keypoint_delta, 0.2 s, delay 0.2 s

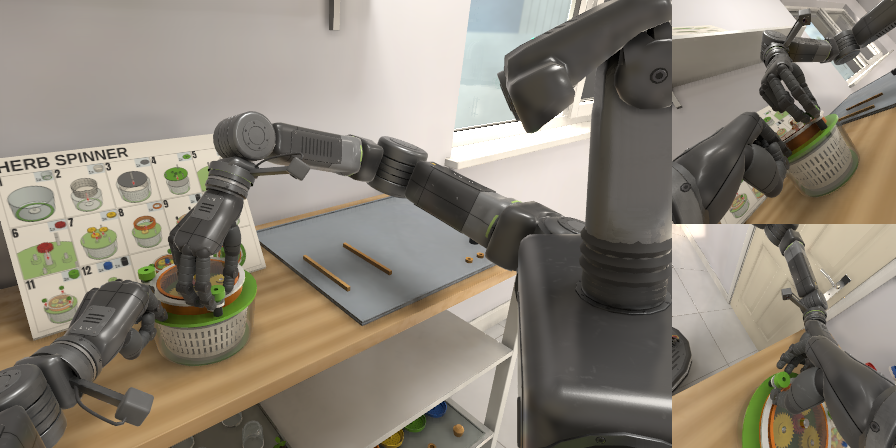R -161 338 524, 0 100 0, -43 0 -90, 32, tips 15 24 125, 24 70 126, 6 70 125, -10 40 66, -22 39 59. L -240 371 505, 12 64 76, -10 77 -63, 0, tips 21 -44 80, 17 -50 125, 6 -44 74, -10 -40 66, -22 -39 60. Base. Camera 467, 1 40 92, 100 -2 0

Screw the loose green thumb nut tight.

R500501499453499504546499496t500500500i500501500m500500500r500500500l500500500 L500504500500501500500501500t500500500i500502498m500500500r500499500l500500500 B500500500
